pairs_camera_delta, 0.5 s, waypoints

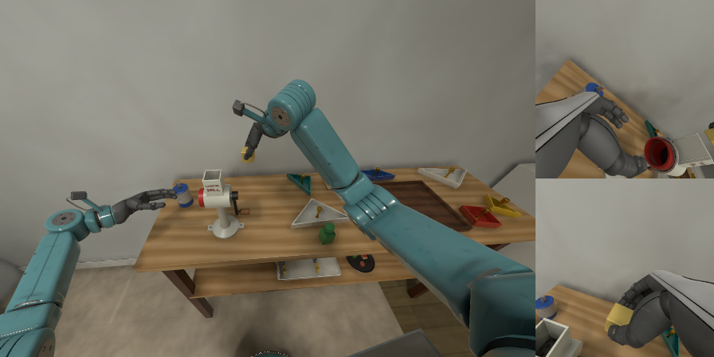R -56 -80 517, -47 65 60, 4 -66 75, 30, tips 15 23 124, 21 68 125, 4 68 125. L -315 65 557, 100 -5 6, 7 32 -95, 62, tips 15 -9 124, 21 -85 126, 4 -85 125. Base. Head -14 41. Camera 584, 0 -75 -66

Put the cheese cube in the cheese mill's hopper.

R: position x=-98 y=+26 z=-43 rotation rx=+0.3 ry=-5.3 rz=-4.6 grip=-15 thumb thumb_x=+1 thumb_y=+7 thumb_z=-1 index index_x=+0 index_y=-5 index_z=-1 middle middle_x=+0 middle_y=-2 middle_z=-1 | L: position x=+0 y=+0 z=+0 rotation rx=+0.1 ry=+0.8 rz=-0.2 thumb thumb_x=+0 thumb_y=+0 thumb_z=+0 index index_x=+0 index_y=+0 index_z=+0 middle middle_x=+0 middle_y=+0 middle_z=+0 | base forward=+0 left=+0 turn_left=+0.0
